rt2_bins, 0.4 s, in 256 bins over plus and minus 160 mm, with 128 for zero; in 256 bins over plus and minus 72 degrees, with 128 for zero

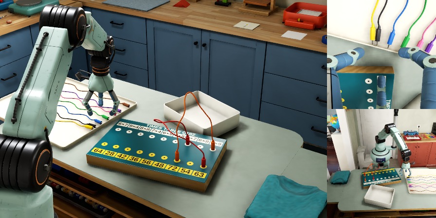R 519 269 886, -3 9 -100, 95 -30 -5, 70, tips 0 -43 145, 37 21 145, -38 22 145. Base. Camera -496 -724 1669, 71 50 -49, 57 -82 -2

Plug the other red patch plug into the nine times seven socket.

0 129 133 115 128 128 128 130 128 128 128 128 128 128 128 128 128 128 128 128
